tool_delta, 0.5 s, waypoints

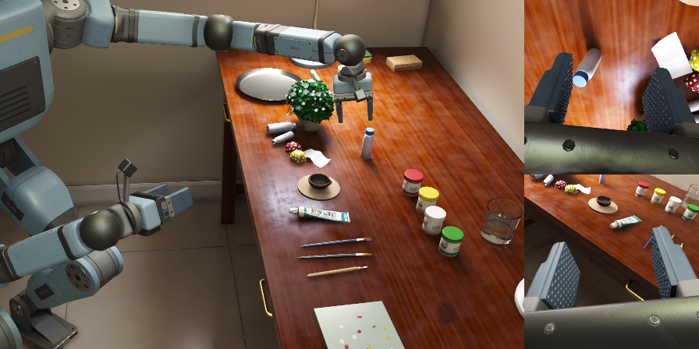R -131 822 1091, 71 2 70, 65 -40 -65, 66. L 288 842 1500, 20 98 -9, -97 21 10, 64. Camera 1014, 3 57 82, 100 -6 0

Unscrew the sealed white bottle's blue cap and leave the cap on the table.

R445510557488496499492 L426453521478502597494
